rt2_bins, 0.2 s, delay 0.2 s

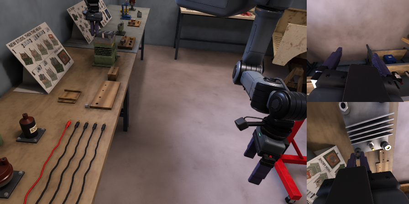R 102 -728 229, 0 0 -100, -60 80 0, 16. L 361 441 192, 13 -4 -99, 87 48 9, 94. Base. Camera 880 488 673, -63 -54 -57, -69 72 8

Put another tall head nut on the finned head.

0 128 128 124 127 128 128 255 128 128 128 128 128 128 0 128 128 128
